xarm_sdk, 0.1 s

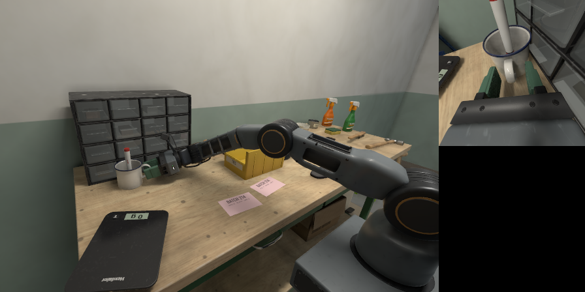R 688 372 948, 23 94 -26, 97 -24 0, 47. Camera 21 543 1317, 75 -55 -38, -57 -82 5
arm.set_servo_cartesian([688.3, 371.7, 948.1, -179.7, -75.2, 75.7])
arm.set_gripper_position(427)

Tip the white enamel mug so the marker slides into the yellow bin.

arm.set_servo_cartesian([689.2, 371.8, 948.0, -179.7, -75.2, 75.2])
arm.set_gripper_position(65)
